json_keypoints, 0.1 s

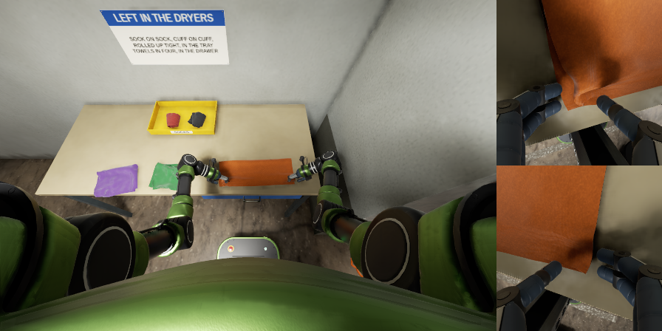R 485 -258 849, 3 28 -96, 25 -93 -27, 42, tips 0 -30 145, 12 29 146, -12 29 146. L 474 151 849, 4 -29 -96, -20 -94 28, 42, tips 0 30 146, 12 -29 146, -12 -29 146. Base. Head 0 63. Camera 97 0 1784, 45 0 -89, 0 -100 0
{"right": {"points": [481.7, -292.4, 963.9, 477.5, -229.5, 857.2, 492.8, -287.2, 840.6], "thumb": [0.0, -29.9, 145.2], "index": [11.5, 29.2, 146.5], "middle": [-11.5, 29.1, 146.4]}, "left": {"points": [468.4, 186.1, 964.0, 467.6, 122.3, 857.8, 479.7, 180.5, 840.8], "thumb": [0.0, 30.0, 145.5], "index": [11.5, -28.8, 146.3], "middle": [-11.5, -29.1, 146.3]}, "base": [0.0, 0.0, 0.000], "head": [0.000, 1.100]}

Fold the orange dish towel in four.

{"right": {"points": [480.3, -301.1, 964.1, 475.9, -238.4, 857.4, 491.2, -295.8, 840.8], "thumb": [0.0, -29.7, 145.2], "index": [11.5, 29.8, 147.0], "middle": [-11.5, 28.7, 146.3]}, "left": {"points": [466.8, 194.3, 964.9, 466.0, 130.6, 858.6, 478.1, 188.8, 841.6], "thumb": [0.0, 30.3, 145.0], "index": [11.5, -28.9, 146.4], "middle": [-11.5, -29.1, 146.1]}, "base": [-0.1, 0.0, 0.000], "head": [0.001, 1.099]}
